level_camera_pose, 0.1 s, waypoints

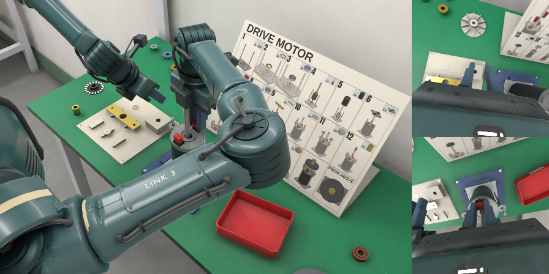R -20 631 643, 0 100 1, 72 1 -70, 17. L -125 670 781, 42 82 39, 70 -2 -72, 26. Base. Camera 1587, 0 73 69, 100 0 0
R495658411500600501572501430017 L469668445542582539570498428026 B500500500

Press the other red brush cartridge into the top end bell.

R496662411499600501571501430001 L469668445541582539570499429026 B499500500
